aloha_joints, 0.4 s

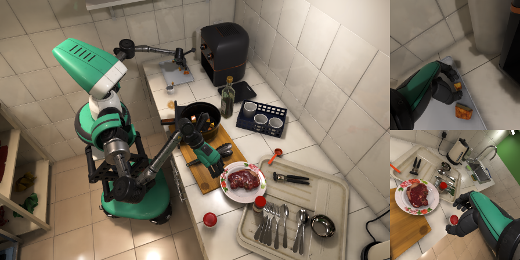R joints 122 93 -79 108 63 -109 58, 390 -532 263, -1 0 -100, 55 -84 0, 54, tips 15 12 124, 21 81 126, 4 81 126, -12 82 122, -27 84 109. L joints 106 54 -111 76 59 -80 118, 616 456 20, 21 -1 -98, -9 -100 -1, 32, tips 15 -24 124, 23 -70 125, 6 -70 125, -10 -40 66, -22 -40 59. Torso joints 241. Base. Camera 170 -998 1123, 20 60 -77, 93 -36 -4
[1.843, 0.940, -1.944, 1.330, 1.023, -1.392, 2.059, 0.33, 0.015, -0.024, 0.124, 0.023, -0.070, 0.125, 0.006, -0.070, 0.125, -0.010, -0.040, 0.066, -0.022, -0.040, 0.059, 2.136, 1.617, -1.388, 1.893, 1.108, -1.906, 1.017, 0.56, 0.015, 0.012, 0.124, 0.021, 0.081, 0.126, 0.004, 0.081, 0.126, -0.012, 0.082, 0.122, -0.027, 0.084, 0.109, 0.241, 0.000, 0.000, 0.000]

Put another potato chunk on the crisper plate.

[1.842, 0.939, -1.943, 1.328, 1.028, -1.389, 2.054, 0.22, 0.015, -0.029, 0.124, 0.023, -0.063, 0.125, 0.006, -0.065, 0.125, -0.010, -0.041, 0.066, -0.021, -0.040, 0.059, 2.136, 1.615, -1.387, 1.891, 1.108, -1.907, 1.016, 0.56, 0.015, 0.012, 0.124, 0.021, 0.081, 0.126, 0.004, 0.081, 0.126, -0.012, 0.082, 0.122, -0.027, 0.084, 0.109, 0.241, 0.000, 0.000, 0.000]
